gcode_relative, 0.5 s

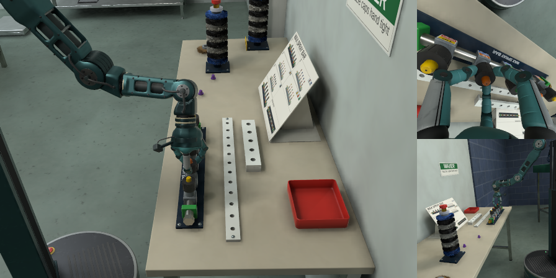R 459 -270 105, 10 19 -98, 44 87 21, 32, tips 0 -28 152, 19 11 152, -20 12 152. Base. Camera 143 -1209 895, 31 75 -58, 92 -40 -3

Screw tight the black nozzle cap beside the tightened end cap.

G91 G1 X0.0 Y0.0 Z0.0 A0.0 B0.0 C0.0 S36.6
M100 (thumb) 0.0 -16.8 5.9
M100 (index) 22.4 9.2 11.1
M100 (middle) -27.0 13.6 14.4
